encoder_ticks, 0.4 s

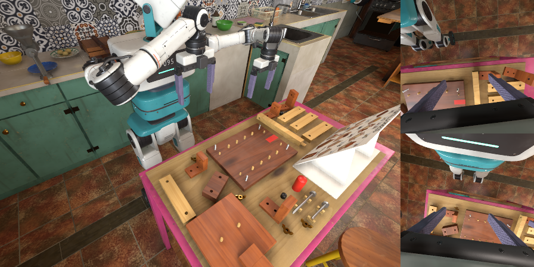R joints 105 7 -68 103 -69 108 -78, 305 17 289, 0 0 -100, 0 100 0, 128. L joints 100 84 -82 120 101 -106 37, 341 388 193, 0 0 -100, 0 100 0, 128. Torso joints 381. Base. Camera 810 -376 678, -57 47 -68, 63 78 1
3248,2132,1272,3222,1268,3282,1164,128,3191,3004,1118,3410,3193,847,2472,128,381,0,0,2048

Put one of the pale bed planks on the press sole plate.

3249,2132,1271,3222,1268,3283,1165,128,3191,3005,1118,3412,3193,848,2473,128,381,0,0,1889
